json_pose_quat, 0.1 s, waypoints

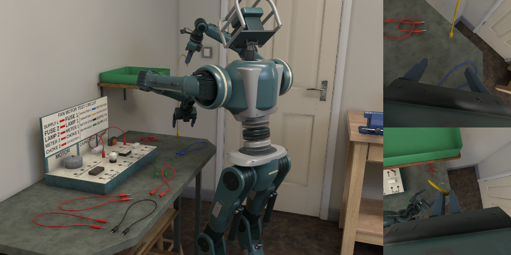R 535 -92 462, 45 1 -89, 48 -84 23, 11. L 484 -17 127, 52 -28 -81, -49 -87 -1, 90. Base. Camera -1110 1358 701, 72 -65 -27, -67 -74 1
{"right": {"position": [0.535, -0.092, 0.462], "rotation": [0.058, 0.934, 0.274, 0.224], "gripper": 0.011}, "left": {"position": [0.484, -0.017, 0.127], "rotation": [0.074, 0.920, -0.241, 0.300], "gripper": 0.090}, "base": [0.000, 0.000, 0.000]}

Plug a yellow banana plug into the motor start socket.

{"right": {"position": [0.535, -0.092, 0.469], "rotation": [0.057, 0.933, 0.273, 0.228], "gripper": 0.000}, "left": {"position": [0.484, -0.023, 0.126], "rotation": [0.080, 0.917, -0.248, 0.302]}}
